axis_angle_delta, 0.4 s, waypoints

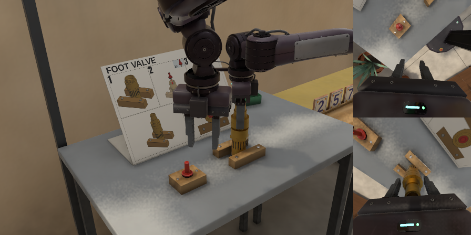R 401 -69 122, 0 0 -100, 39 -92 0, 62. L 382 191 189, 0 0 -100, -96 -27 0, 40. Base. Camera 92 746 552, 48 -76 -44, -86 -52 -5

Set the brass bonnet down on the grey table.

right position: 0.0 -0.1 0.0; rotation: -0.01 0.02 -1.00 3.0; gripper: 2.2
left position: 0.0 0.0 0.0
